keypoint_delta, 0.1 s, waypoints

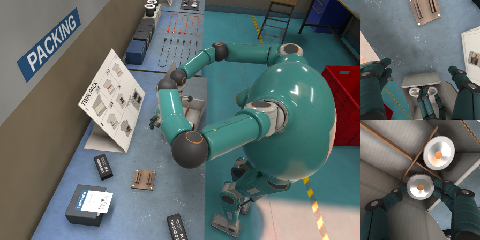R 9 827 836, -6 99 -8, 34 -6 -94, 50, tips 0 -34 145, 12 33 146, -12 33 147. L -21 742 667, -1 100 1, -87 -1 49, 119, tips 0 69 145, 12 -67 147, -12 -67 147. Base. Camera 901, 4 70 71, 100 -5 0

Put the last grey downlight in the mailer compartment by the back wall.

R500506500507499488496502515t500514497i500489498m500490498 L500500500505500498497500502t500500501i500500500m500500500 B500500500
